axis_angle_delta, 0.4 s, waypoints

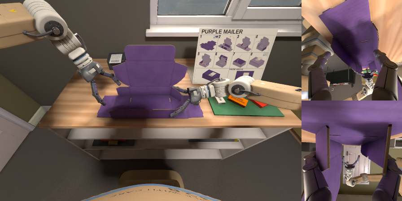R 465 -93 48, 1 93 -38, -100 2 0, 126, tips 0 -90 136, 0 88 138. L 465 180 107, -12 -41 -90, 95 -32 2, 113, tips 0 65 147, 0 -64 147. Base. Head 0 50. Camera 112 -1 473, 64 0 -77, 0 -100 0

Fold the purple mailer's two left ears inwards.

right position: 0.0 0.1 0.0; rotation: 0.83 0.02 0.56 0.1; thumb: 0.0 0.1 0.0; index: 0.0 0.0 0.1
left position: 0.5 3.8 -3.9; rotation: -0.66 0.16 0.74 24.2; gripper: 11.3; thumb: 0.0 0.0 0.0; index: 0.0 0.0 0.0
head: -0.2 0.0
